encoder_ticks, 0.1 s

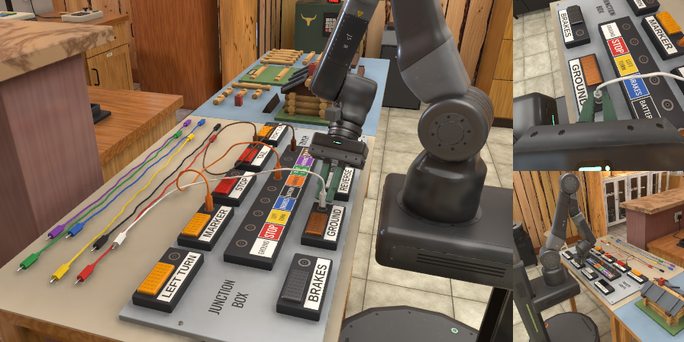R joints 13 33 128 67 44 -152, 284 68 60, 14 62 -77, 98 -21 1, 12. Torso joints 369. Base. Camera 181 868 532, 26 -85 -46, -95 -30 0
2198,2420,3505,2816,2544,319,12,369,0,0,2048

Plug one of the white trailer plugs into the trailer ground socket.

2205,2453,3503,2840,2534,276,0,369,0,0,2048
